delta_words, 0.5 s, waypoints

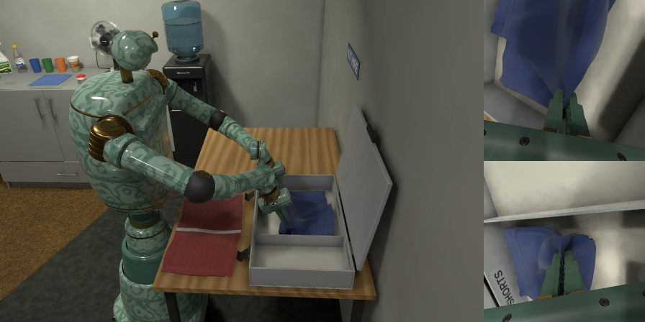R 120 921 1097, 42 91 -4, -91 42 0, 4. L 116 922 1292, 43 90 -3, -90 43 -1, 6. Base. Camera 997, -2 52 86, 100 5 0

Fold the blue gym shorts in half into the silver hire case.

R left 35 down 26 away 2 cw 3 tipleft 4 open 2 L left 26 down 27 away 3 cw 3 tipleft 4 close 2 B500500500
